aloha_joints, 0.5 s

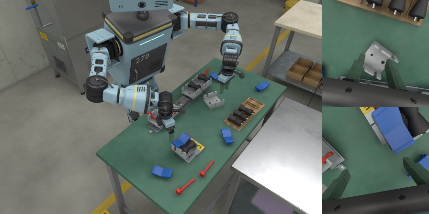R joints 110 40 -103 92 93 -79 -25, 520 -230 127, 0 0 -100, 97 -26 0, 110. L joints 111 45 -104 100 91 -78 62, 490 243 122, -1 0 -100, 14 -99 0, 42. Torso joints 479. Base. Camera 1202 -788 1150, -57 44 -69, 63 77 -3
[1.931, 0.793, -1.821, 1.737, 1.597, -1.368, 1.077, 0.38, 1.927, 0.704, -1.806, 1.599, 1.625, -1.380, -0.429, 1.00, 0.479, 0.000, 0.000, 0.000]

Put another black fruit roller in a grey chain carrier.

[1.837, 0.592, -1.796, 1.155, 1.648, -1.344, 0.682, 0.38, 1.839, 0.623, -1.773, 1.064, 1.663, -1.379, -1.548, 1.00, 0.479, 0.000, 0.000, 0.000]
